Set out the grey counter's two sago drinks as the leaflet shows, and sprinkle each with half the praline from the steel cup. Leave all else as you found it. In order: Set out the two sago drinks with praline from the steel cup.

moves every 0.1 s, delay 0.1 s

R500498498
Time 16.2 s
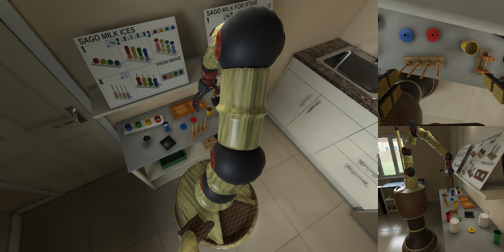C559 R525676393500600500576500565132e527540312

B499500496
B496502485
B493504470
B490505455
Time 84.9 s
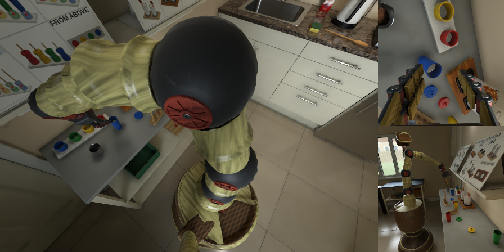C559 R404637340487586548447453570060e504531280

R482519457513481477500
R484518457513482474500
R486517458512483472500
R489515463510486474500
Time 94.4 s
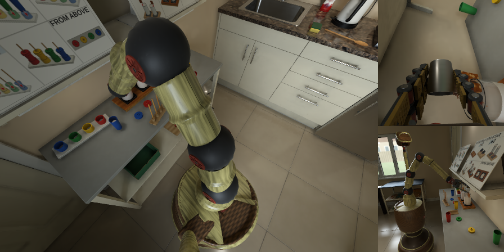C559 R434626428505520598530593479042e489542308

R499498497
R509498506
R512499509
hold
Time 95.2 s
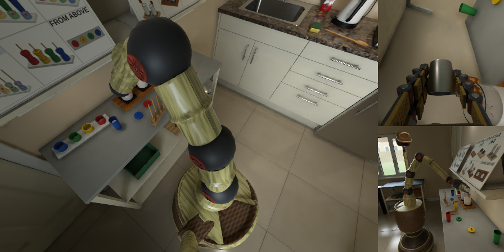C559 R435626429505520598530593479042e490542308

R502498500
hold
hold
hold
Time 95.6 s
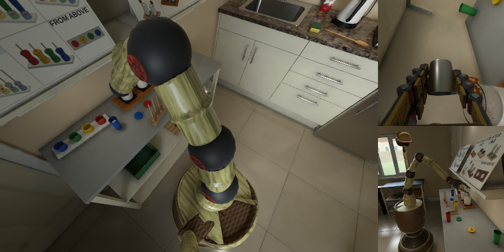C559 R435626429505520598530593479042e490542308

R502498500
hold
hold
R494497493501500500500
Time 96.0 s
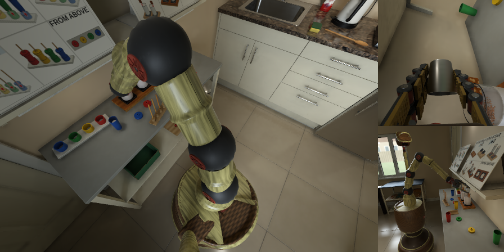C559 R435626429505520598530593479042e490542308

R489497488
R498498495501500499500
R509498506
R505498503
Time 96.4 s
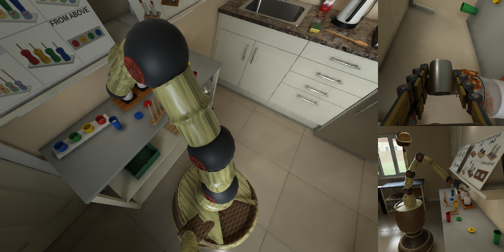C559 R434626427505519598531593481042e489542307

R495498494
R498498497
R509498507
R512498509
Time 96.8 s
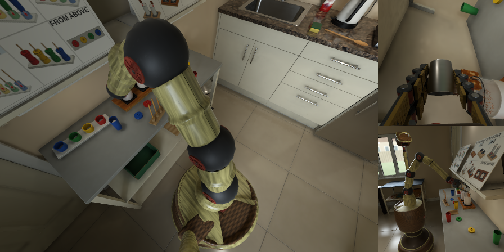C559 R433625427505519598531593481042e489542307

hold
R502498499
hold
hold
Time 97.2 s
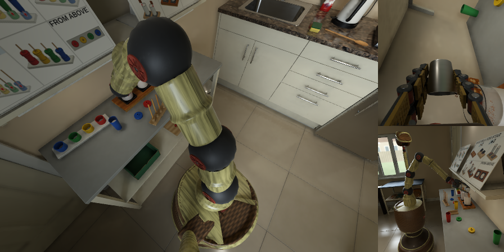C559 R436625429505519598531593481042e490542308

hold
hold
hold
hold
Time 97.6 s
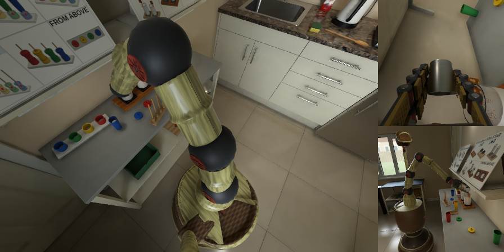C559 R436625429505519598531593481042e490542308

hold
hold
hold
hold
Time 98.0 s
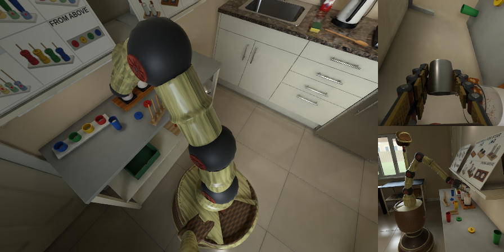C559 R436625429505519598530593481042e490542308

hold
hold
hold
hold
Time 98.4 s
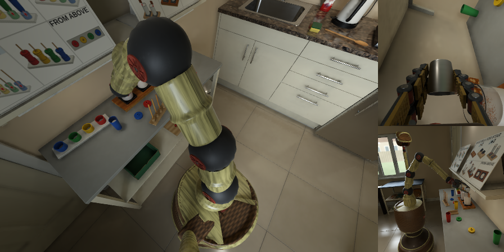C559 R436625429505519598530593481042e490542308

hold
hold
hold
hold
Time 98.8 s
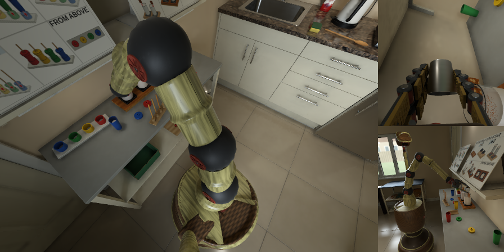C559 R436625429505519598530593481042e490542308

hold
hold
R502498501497500504500
R503498502494500508500
